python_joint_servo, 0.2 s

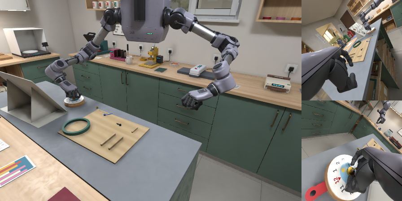R joints -4 42 94 78 -91 -92, 341 -406 919, 0 0 -100, -9 100 0, 18, tips 15 23 108, 23 69 109, 5 44 74, -11 40 66, -27 37 59. L joints -17 67 103 120 -52 -78, 379 381 1023, 14 -31 -94, -40 85 -34, 10, tips 15 -29 108, 22 -64 109, 5 -44 74, -11 -40 66, -27 -38 59. Torso joints 775. Base. Camera 1157 434 1453, -84 -28 -46, -33 94 2
right.servo_j([-0.062, 0.725, 1.636, 1.365, -1.586, -1.613])
right.gripper.move(0.018)
right.move_thumb(0.015, 0.023, 0.108)
right.move_index(0.023, 0.069, 0.109)
right.move_middle(0.005, 0.044, 0.074)
right.move_ring(-0.011, 0.040, 0.066)
right.move_little(-0.027, 0.037, 0.059)
left.servo_j([-0.302, 1.164, 1.805, 2.099, -0.916, -1.368])
left.gripper.move(0.010)
left.move_thumb(0.015, -0.029, 0.108)
left.move_index(0.022, -0.064, 0.109)
left.move_middle(0.005, -0.044, 0.074)
left.move_ring(-0.011, -0.040, 0.066)
left.move_little(-0.027, -0.038, 0.059)
torso.move(0.775)
base.move(0.000, 0.000, 0.000)

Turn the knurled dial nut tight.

right.servo_j([-0.061, 0.725, 1.636, 1.364, -1.587, -1.611])
right.gripper.move(0.011)
right.move_thumb(0.016, 0.028, 0.108)
right.move_index(0.023, 0.064, 0.109)
right.move_middle(0.005, 0.044, 0.073)
right.move_little(-0.027, 0.038, 0.059)
left.move_index(0.022, -0.063, 0.109)
left.move_ring(-0.011, -0.039, 0.066)
